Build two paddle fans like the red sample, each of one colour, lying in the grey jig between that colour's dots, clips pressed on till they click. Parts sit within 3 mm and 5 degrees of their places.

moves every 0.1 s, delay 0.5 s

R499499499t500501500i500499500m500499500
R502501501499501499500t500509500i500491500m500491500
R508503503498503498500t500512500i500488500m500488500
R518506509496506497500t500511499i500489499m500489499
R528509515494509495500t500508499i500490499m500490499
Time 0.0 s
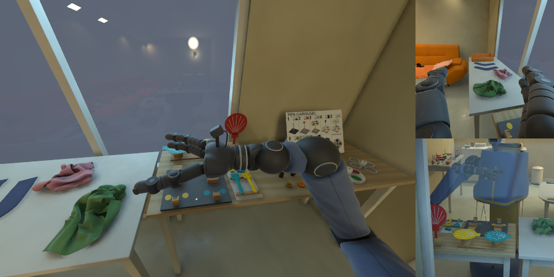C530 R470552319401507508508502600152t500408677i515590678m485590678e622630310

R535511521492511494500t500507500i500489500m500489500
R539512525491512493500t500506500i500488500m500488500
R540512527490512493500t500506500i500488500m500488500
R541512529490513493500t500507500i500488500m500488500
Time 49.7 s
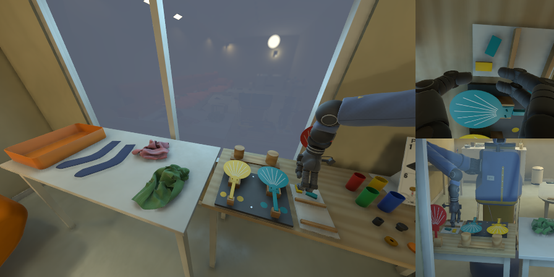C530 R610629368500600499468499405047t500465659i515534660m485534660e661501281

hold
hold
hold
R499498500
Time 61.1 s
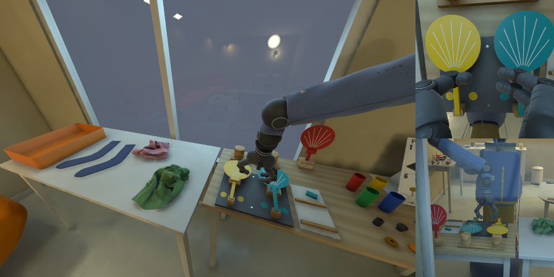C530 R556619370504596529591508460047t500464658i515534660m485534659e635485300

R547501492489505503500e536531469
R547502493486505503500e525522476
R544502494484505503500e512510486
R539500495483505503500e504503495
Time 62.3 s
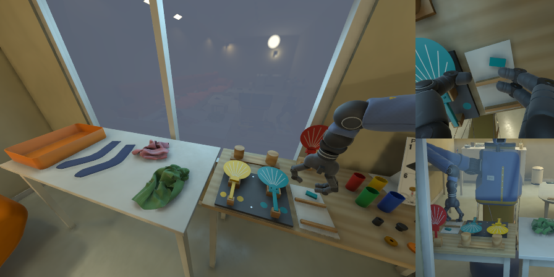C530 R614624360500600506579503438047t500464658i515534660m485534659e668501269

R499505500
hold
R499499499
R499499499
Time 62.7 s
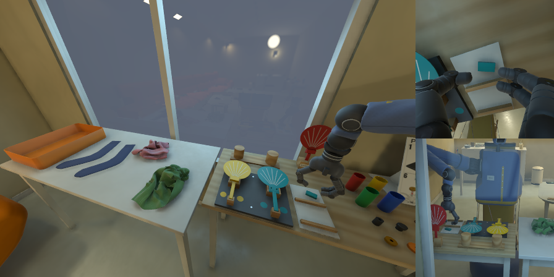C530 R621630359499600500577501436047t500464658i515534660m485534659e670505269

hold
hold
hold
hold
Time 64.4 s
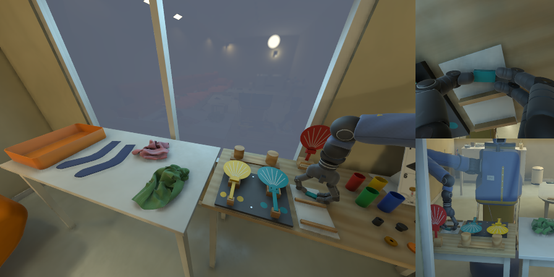C530 R622639359500600500578500437038t500469659i515529660m485529659e672513272

hold
Ri500497499
hold
R499498499
R498491499m500498499
R497483500i500497500
R491476500
R484473500t500504499i500497500m500497499
R481477500500498500500i500496499m500496499
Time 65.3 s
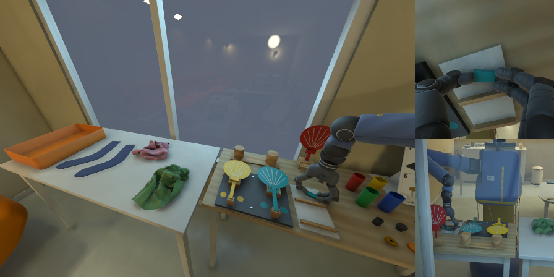C530 R622639359500600500577500437037t500469658i515529660m485529660e672513272

R479484500500495500500t500505499e492490507
R472487501500492500500i500495498e488489512
R461486501500490500500t500505498m500495498
R454486501500489500500
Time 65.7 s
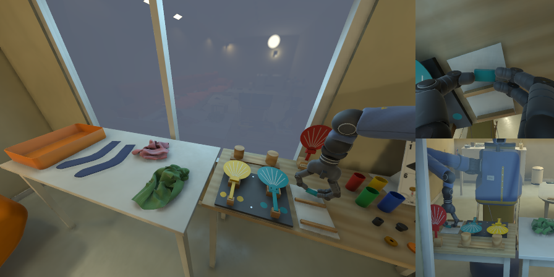C530 R619632359500600500577500437036t500470658i515528660m485529660e671510271

R452486501500490500500
R453488501500490500500e480489522
R457489501500490501500e481490520
R467492501499491501500
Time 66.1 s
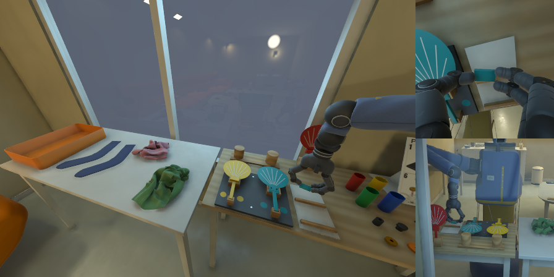C530 R608625360500600500583500444036t500470659i515528660m485528660e667504274

R476497500500493501500
R480506500500496501500
R482512499
R488512500500500500500
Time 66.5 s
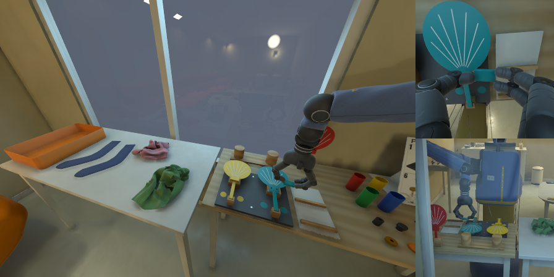C530 R588620361501600501591500458036t500470659i515528660m485528660e658499284

R494509500
R498505499
hold
hold
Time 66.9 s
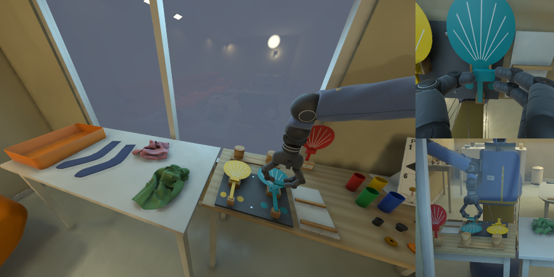C530 R578621361500600500594500466036t500470659i515528660m485528660e653498290

hold
hold
R499501499500499500500
R499504499500497500500
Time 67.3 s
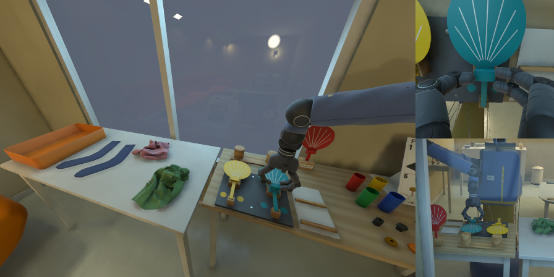C530 R576625361500600500594500466036t500470659i515528660m485528660e652500293

R499505499
R499504499
R499504499
R499504500
R499504500
R499503500
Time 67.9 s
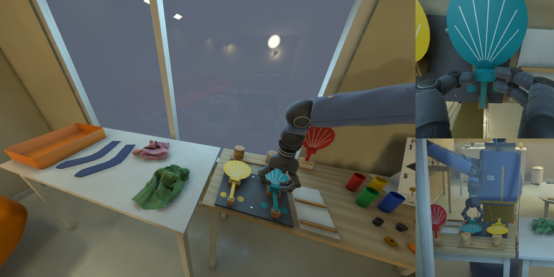C530 R576626361500600500595500468036t500470659i515528660m485528660e652501294

hold
hold
R499504499t500507497i500495499m500495499
R499506499t500511496i500492498m500492498e499503502
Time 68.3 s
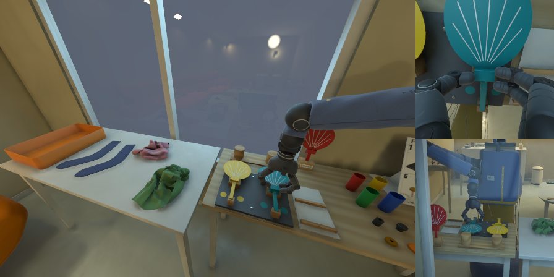C530 R576628361500600500595500468036t500470659i515528660m485528659e652503294

R499508499t500513495i500490497m500490497
R499509499i500489497
hold
hold
R499504500
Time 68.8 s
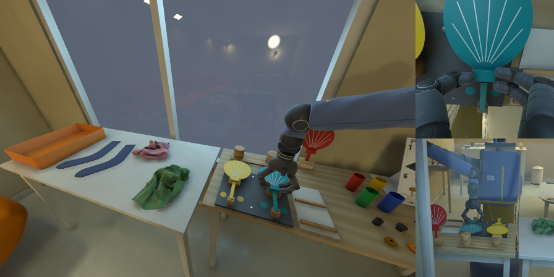C530 R576629361500600500595500468036t500469658i515528659m485528659e652503295

R499500499t500510497i500492498m500492498
R499499499t500503498i500497499m500497499
R499499499t500499500i500501500m500501500
Rt500498500i500502500m500502500
R498498500t500496500i500504500m500504500
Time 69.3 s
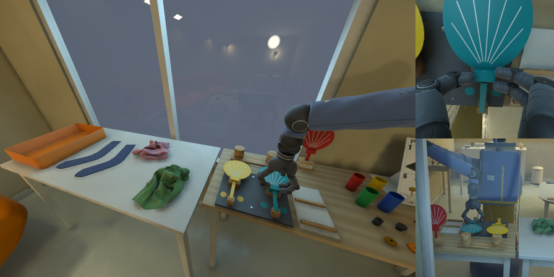C530 R576629361500600500595500468036t500469658i515528659m485528659e652502295

Rt500496500i500504500m500504500
Ri500504500m500504500
R499499499
hold
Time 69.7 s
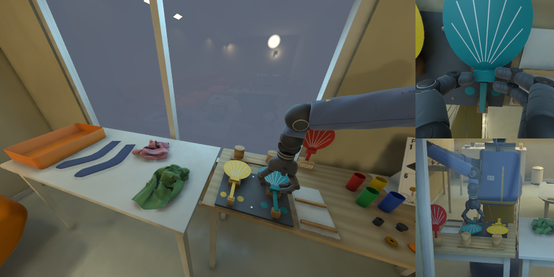C530 R576628361500600500595500468037t500469658i515528659m485528659e652502294

Ri500501501m500501501
hold
R499497500
R499490500
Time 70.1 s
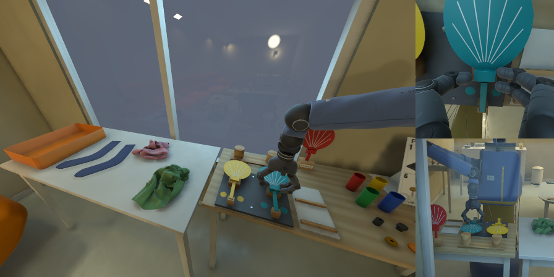C530 R576628361500600500595500468045t500465658i515532659m485532659e652502294

R499483499
R498476497
R498473495501500499500t500498504i500505506m500505506
R498477494505502498500t500494512i500508516m500508516e501485487
R498483493508503496500t500485517i500515516m500515516e502487488
R497483490512504494500m500511511e502488487
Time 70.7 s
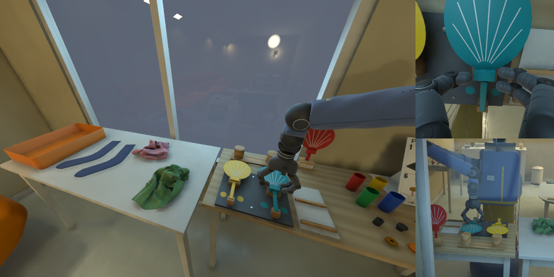C530 R576627361500600500595500468047t500465658i515534660m485534660e652501294

R496481488515504494500e501485485
R496480486515505493500i500502501m500502501
R496480485515505493500
R496480486515505493500t500499500
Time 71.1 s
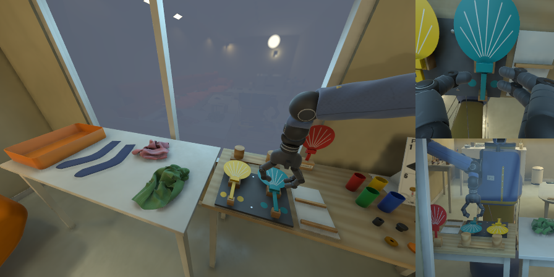C530 R576617359501600504594500467055t500462663i515539667m485539667e652495289

R496480486514505494500e482470492
R497483488512504494500e474463492
R497486490510503495500e476471496
R497491493507502496500
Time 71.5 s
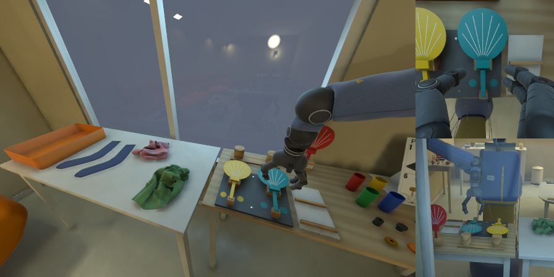C530 R575609355511597524592499461079t500449677i515550678m485550678e651487284

R499495496504501498500
hold
R499498499
hold
